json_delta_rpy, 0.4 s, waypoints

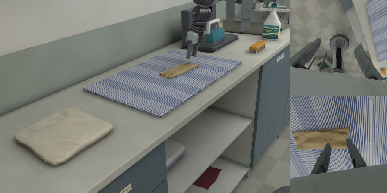R 498 -495 947, 22 -10 -97, -67 -74 -7, 46. L 503 149 1250, 0 0 -100, 0 -100 0, 104. Camera 791 920 1423, -2 -90 -43, -99 7 -8

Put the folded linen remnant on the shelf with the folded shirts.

{"right": {"position": {"x": -23.3, "y": -9.0, "z": 1.8}, "rotation": {"roll": -0.1, "pitch": 4.2, "yaw": -10.3}}, "left": {"position": {"x": 0.0, "y": 0.1, "z": 0.5}, "rotation": {"roll": -0.1, "pitch": -0.1, "yaw": 0.0}}}
